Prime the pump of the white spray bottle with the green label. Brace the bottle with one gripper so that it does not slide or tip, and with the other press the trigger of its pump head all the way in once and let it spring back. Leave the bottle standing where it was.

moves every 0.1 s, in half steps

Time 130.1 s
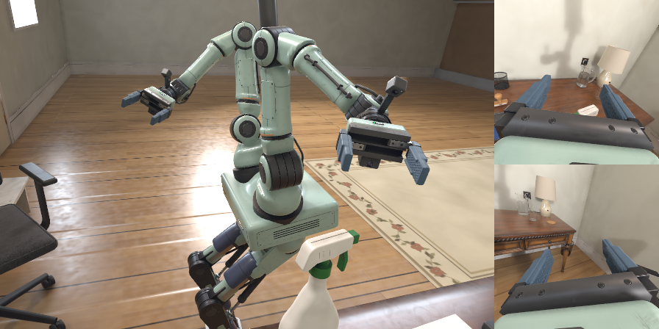C524 R424575496467509406412461527094e498523575 L555549361483507402402494517094e519520473

R500500500500500500497 L500500500500500500464
R508502486501498498500 L498502499501502498500
R518504467499494497500 L496504498505506496500
R533506438500490496500 L493508496508512493500
R547508414499486493500 L491510495512516491500
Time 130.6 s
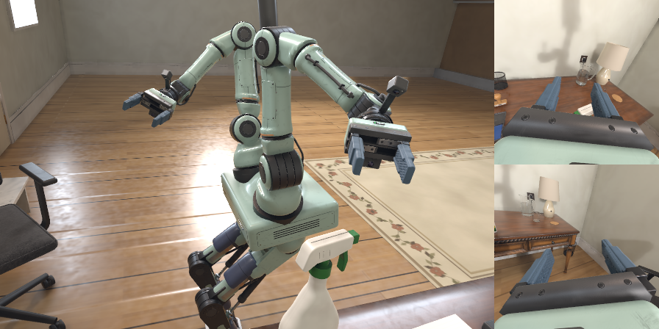C524 R427575491471510405411462524091e496523575 L554550361479510403402496521058e520520473

R558510397500484491500 L489514494513520489500
R566510386501482489500 L488516493514522487500
R573512382501482489500 L488516493517524486500
R575512382501480489500 L486518492517526484500
R579512383499480488500 L488518493517526484500
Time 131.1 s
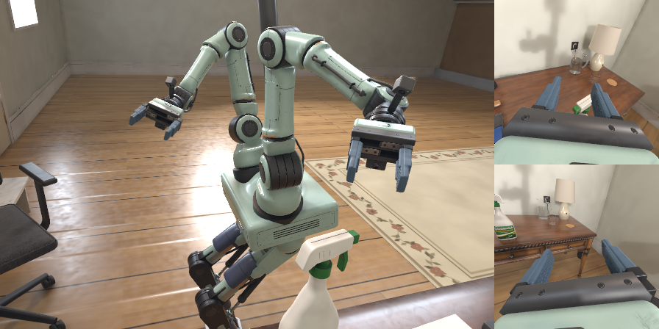C524 R441578467484512402406469512091e488524572 L552553360465523409407502536058e523520467

R581512384499480488500 L488518493517526484500
R582512385499480488500 L488516493517526484500
R583512388501480489500 L488518493517526484500
R585512389501480489500 L488518493517526484500
R588512391501480489500 L487518495517526484500
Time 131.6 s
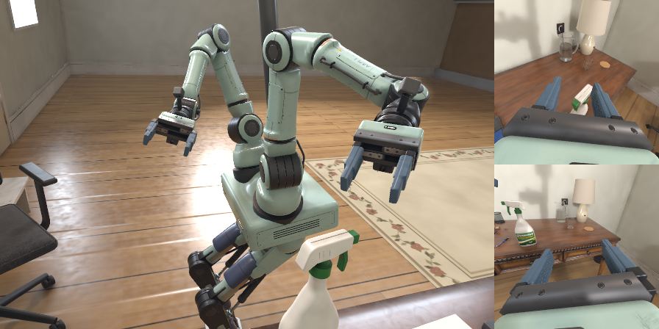C524 R456580446497513401403476499091e473526562 L549556358454537419415506552058e526520459

R590512392499480488500 L488518496517526484500
R591512395499480488500 L488518496517526484500
R595514396499480488500 L489516494517526484500
R595514399501480489500 L489516494517526484500
R597514400501480489500 L489516494517526484500
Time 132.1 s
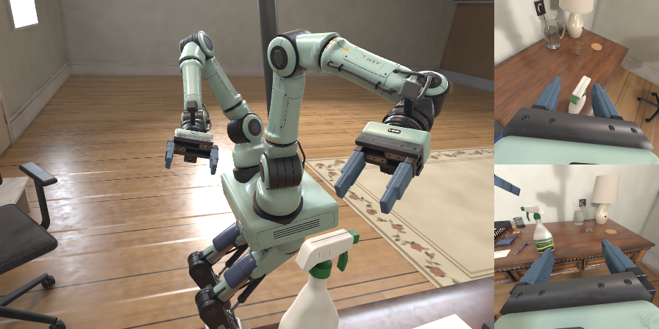C524 R476582424513513402402484485091e461532543 L547559357445552434426508567058e528521450

R599512401501480489500 L490518497517526484500
R600512404499480488500 L490516497517526484500
R603512406499480488500 L490518497517526484500
R604514408499480488500 L491516495517526484500
R606514409499480488500e506548396 L492516498517526486500
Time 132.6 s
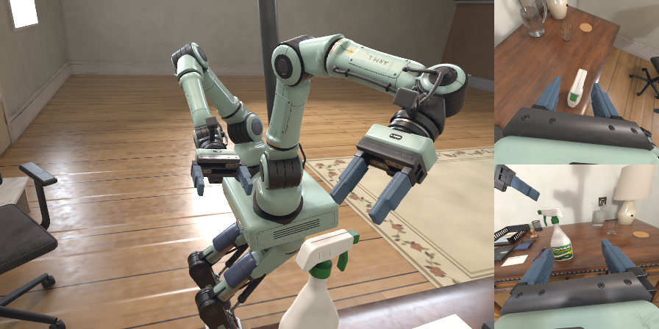C524 R499585403529511405405493470091e459539521 L545563357441567455443505582058e530523441

R606514414501482489500e511552399 L492514498517524486500
R604512417500482491500e517554405 L494514499516522488500
R594510426500484491500 L495512497513520489500
R583508435499486493500 L495510497512516491500
R560506455499490493500 L496506498508512493500
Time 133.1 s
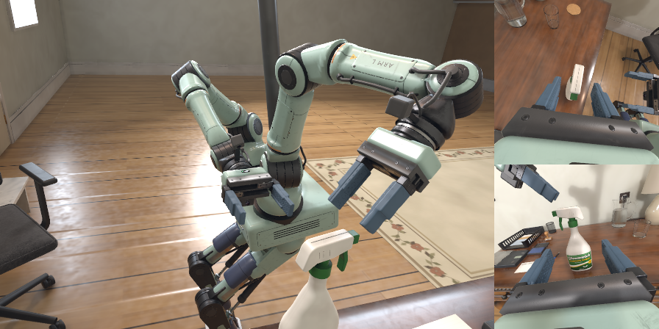C524 R519588387541509409409499459091e463550502 L544566356442576470455501589058e532527433

R534504475
hold
hold
hold
R502500496 L498504499
R511500479502500501500 L485522494
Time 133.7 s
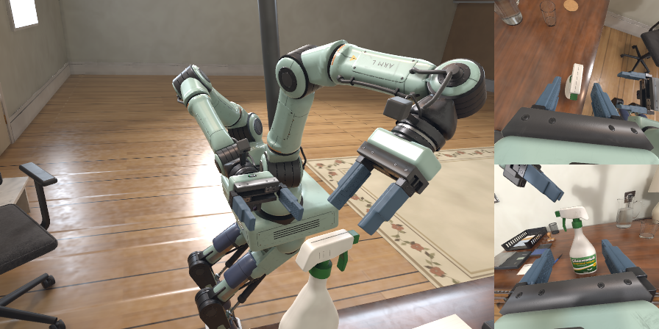C524 R522588385542509410410500457091e465552498 L543566356442577473457500590058e532528431

R523500458505500503500 L468544487
R535500435509500505500e560504455 L454566480500502500500
R542500423511502506500e578504449 L449574477
R544500424511502506500e581506451 L452566479
R537500436509502505500e568512457 L463554485
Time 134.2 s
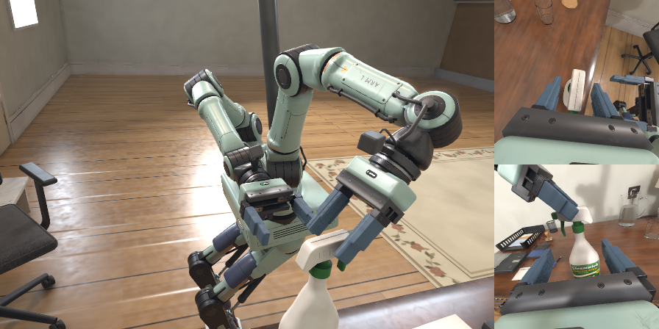C524 R529588373542515410409500458091e476554490 L535578352442577473458500591058e531527432

R523500458e546510475 L478532490
L488516496
hold
hold
hold
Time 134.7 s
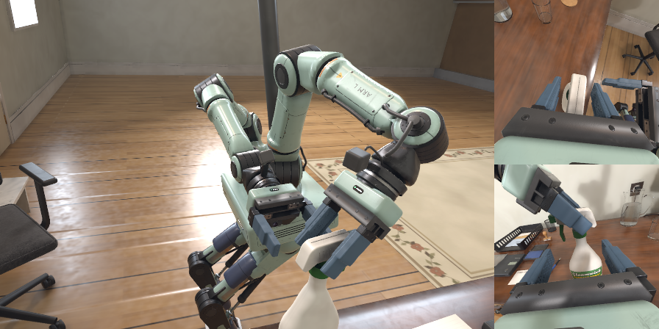C524 R532588368541517411409500458091e481555487 L532582351442577473458500591058e531527432

hold
R512506474 L500500500500500500466
R525510450
R537516422
R541516415
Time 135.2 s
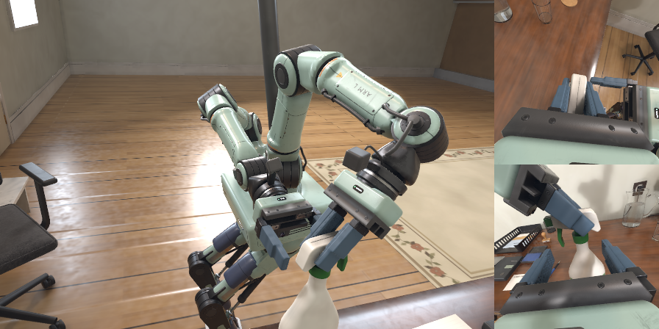C524 R535589361541517411409500458091e485561482 L532582351442577473458500591028e531527432

R535514423
R526512439501502498500
R511508463
R503506481
hold
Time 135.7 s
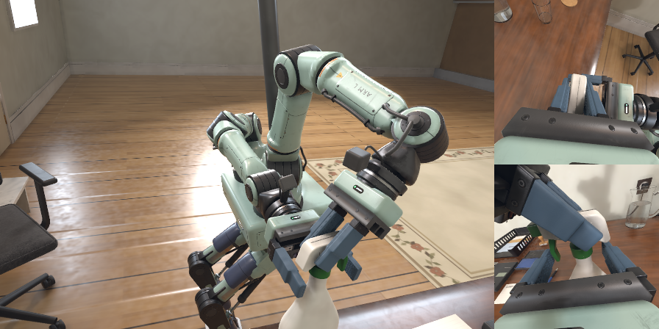C524 R540592350541518411409500458091e492577473 L532582351442577473458500591029e531527432

hold
hold
hold
R500500500500500500460
R500500500500500500460
R500500500500500500465
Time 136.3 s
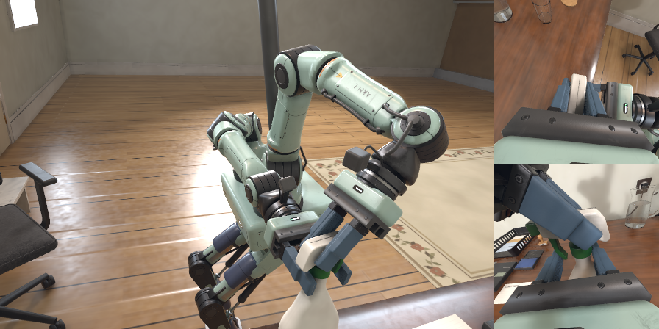C524 R540592350541518410409500459052e492577473 L532582351442577473458500591029e531527432

hold
hold
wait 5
R502496501501500498540
hold
L504500502500500500500
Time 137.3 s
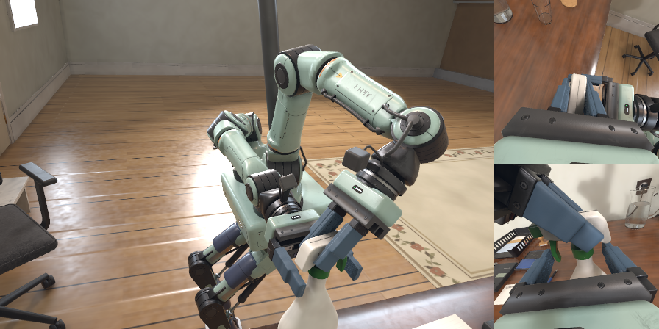C524 R540591350541518410409500459091e492577473 L532582351441576473458500591029e531527432

R500504500500500500500
hold
hold
hold
L500502500501500498540
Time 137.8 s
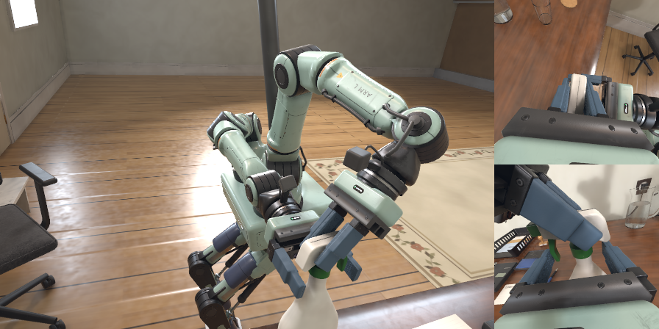C524 R540592350541517410409500459092e492577473 L532582351441576473458500591029e531527432

L500502500501500498540
L500500500500500500540
L500500500500500500516
hold
L500500500
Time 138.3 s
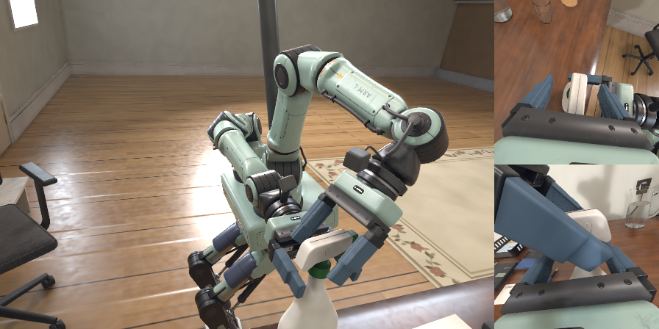C524 R540592350541517410409500459092e492577473 L532582351442576473458500591085e531527432

R500498504 L502496501
R493494521 L513480505
R482490545 L530460512
R466486575 L549436522
R454482598 L562420529
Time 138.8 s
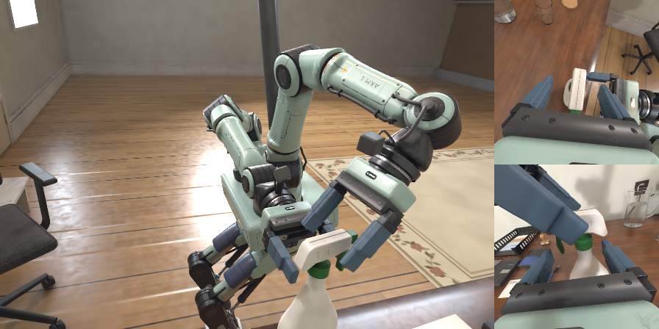C524 R537590357541517410409500459092e489567478 L538575353442577473458500591085e531527432

R446480612 L571408534
R444480615 L573404533
R451482608 L570410531
R460484590 L558426527
R475490559 L538452518
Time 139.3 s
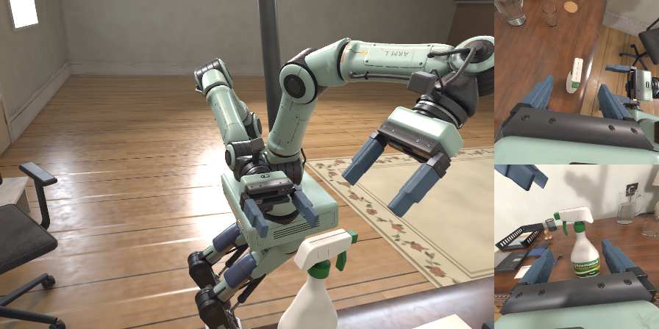C524 R527586379540517410409500459092e480546495 L551557360442577473458500591085e534529429

hold
hold
hold
hold
hold
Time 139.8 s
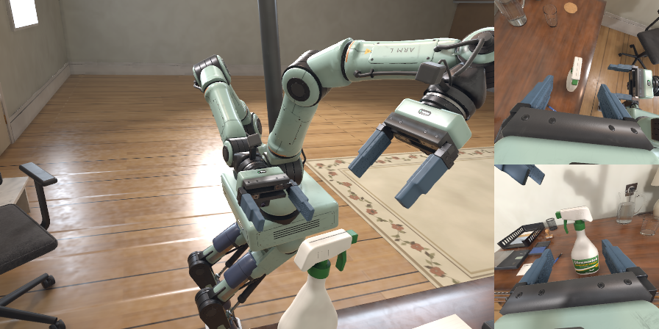C524 R526586381541517410409500459092e479544498 L553555361442577473458500591085e536530427

hold
hold
R500500500
hold
hold
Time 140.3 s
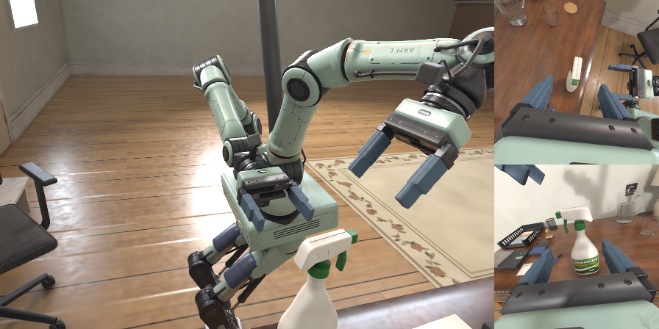C524 R526586381541517410409500459092e479544498 L553555360442577473458500591085e535530427

done
